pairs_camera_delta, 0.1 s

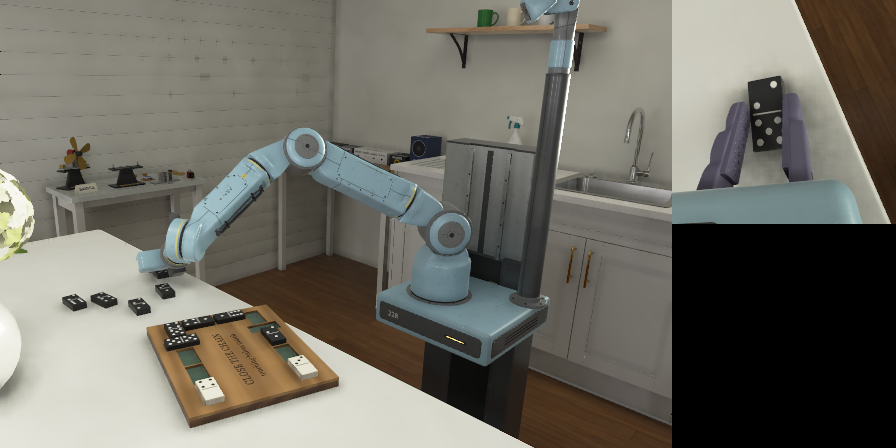R -404 100 1308, -48 34 81, 83 -13 55, 27. Base. Camera 488, 3 -96 -27

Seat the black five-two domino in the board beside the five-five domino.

position x=+0 y=-7 z=-2 rotation rx=+0.0 ry=-0.1 rz=+0.0 grip=-2
